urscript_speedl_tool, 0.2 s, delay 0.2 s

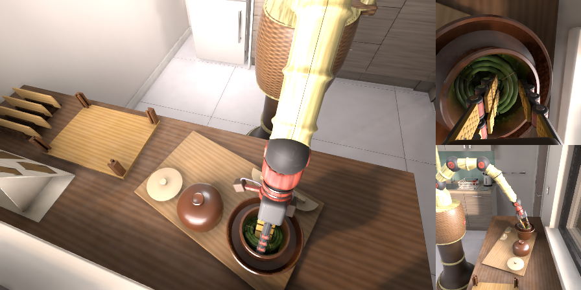R 75 612 124, -12 92 -37, -28 -39 -88, 32. Base. Camera 1536, -5 82 58, 100 7 0

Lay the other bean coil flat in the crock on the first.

speedl(in_tool([-0.001, 0.000, 0.002, 0.02, -0.01, -0.01]), a=5)
rq_move(164)
set_base([0.000, 0.000, 0.00])
